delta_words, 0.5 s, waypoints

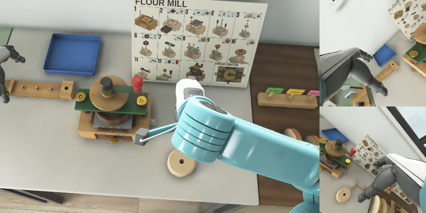R 57 552 235, 0 100 0, 9 0 100, 96, tips 15 -12 123, 21 106 124, 4 106 125. L -367 637 369, 0 100 0, -9 0 -100, 96, tips 15 12 123, 21 -106 124, 4 -106 125. Base. Camera 918, 1 91 42, 100 -2 0

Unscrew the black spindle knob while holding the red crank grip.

R right 0 tipaway 0 L right 0 B559477516
